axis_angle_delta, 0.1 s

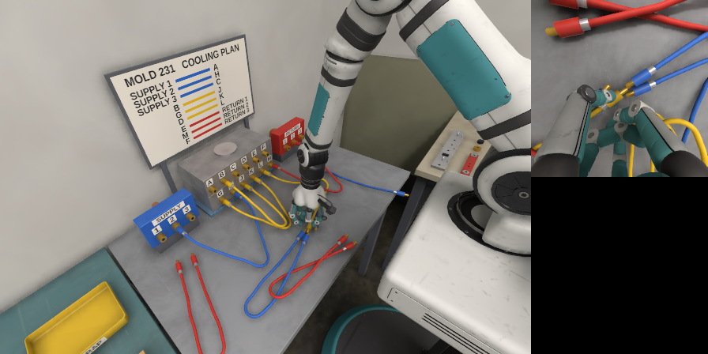R 448 8 32, -4 13 -99, 95 32 1, 29, tips 0 -22 146, -15 4 119, 13 19 146, -13 19 147, 21 7 91. Base. Camera 140 459 678, 57 -53 -63, -73 -68 -9

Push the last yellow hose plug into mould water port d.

position: 0.0 0.2 -0.4; rotation: 0.99 0.09 -0.14 0.3; thumb: 0.0 0.0 -0.1; index: -0.1 0.1 -0.2; middle: 0.0 0.0 0.0; ring: 0.0 0.0 0.0; little: 0.0 -0.1 0.3
base: 0.0 0.0 0.0
